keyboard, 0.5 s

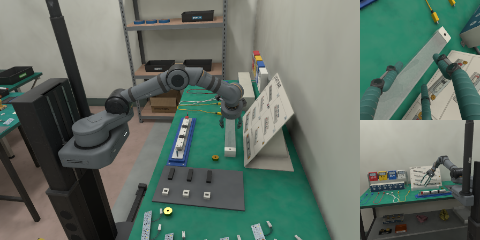R 223 666 1106, 10 82 56, 14 -57 81, 79. Base. Camera 734, -3 50 87, 100 7 0

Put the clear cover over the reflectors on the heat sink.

> a1 f30 s1
